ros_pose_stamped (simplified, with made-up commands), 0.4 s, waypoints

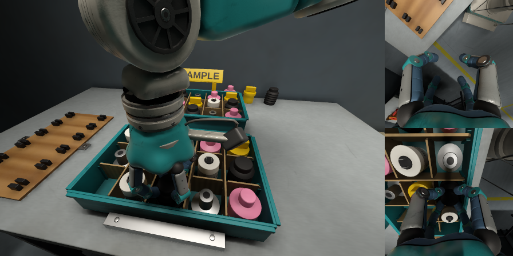R 293 -50 73, -1 0 -100, -22 98 0, 29, tips 0 -19 123, 21 0 123, 0 23 123, -21 0 123. L 391 365 198, 1 0 -100, -50 -87 0, 56, tips 0 35 123, 35 0 123, 0 -34 123, -35 0 123. Base. Head -23 37. Camera 156 -34 283, 74 -31 -60, -39 -92 0
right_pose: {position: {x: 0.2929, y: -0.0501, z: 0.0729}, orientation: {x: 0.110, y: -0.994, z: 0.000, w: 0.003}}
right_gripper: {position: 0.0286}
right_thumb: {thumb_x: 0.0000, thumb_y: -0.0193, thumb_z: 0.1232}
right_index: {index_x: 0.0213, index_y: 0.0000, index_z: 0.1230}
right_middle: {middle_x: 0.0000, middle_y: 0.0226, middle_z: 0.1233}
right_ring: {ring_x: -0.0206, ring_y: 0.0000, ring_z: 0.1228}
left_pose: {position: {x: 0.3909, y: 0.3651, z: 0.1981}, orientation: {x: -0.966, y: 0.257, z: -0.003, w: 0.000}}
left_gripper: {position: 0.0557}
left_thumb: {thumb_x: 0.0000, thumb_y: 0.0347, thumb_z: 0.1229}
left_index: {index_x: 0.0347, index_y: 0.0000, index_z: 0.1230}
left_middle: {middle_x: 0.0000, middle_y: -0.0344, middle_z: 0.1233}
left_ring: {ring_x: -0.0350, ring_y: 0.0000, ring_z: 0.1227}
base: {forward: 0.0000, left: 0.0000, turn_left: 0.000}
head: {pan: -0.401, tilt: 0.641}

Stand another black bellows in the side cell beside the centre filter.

right_pose: {position: {x: 0.2940, y: -0.0501, z: 0.0710}, orientation: {x: 0.110, y: -0.994, z: 0.000, w: 0.003}}
right_gripper: {position: 0.0377}
right_thumb: {thumb_x: 0.0000, thumb_y: -0.0240, thumb_z: 0.1236}
right_index: {index_x: 0.0263, index_y: 0.0000, index_z: 0.1233}
right_middle: {middle_x: 0.0000, middle_y: 0.0276, middle_z: 0.1237}
right_ring: {ring_x: -0.0254, ring_y: 0.0000, ring_z: 0.1231}
left_pose: {position: {x: 0.3908, y: 0.3651, z: 0.1981}, orientation: {x: -0.966, y: 0.257, z: -0.003, w: 0.000}}
left_gripper: {position: 0.0558}
left_thumb: {thumb_x: 0.0000, thumb_y: 0.0345, thumb_z: 0.1228}
left_index: {index_x: 0.0343, index_y: 0.0000, index_z: 0.1229}
left_middle: {middle_x: 0.0000, middle_y: -0.0345, middle_z: 0.1232}
left_ring: {ring_x: -0.0351, ring_y: 0.0000, ring_z: 0.1226}
base: {forward: -0.0002, left: 0.0000, turn_left: 0.000}
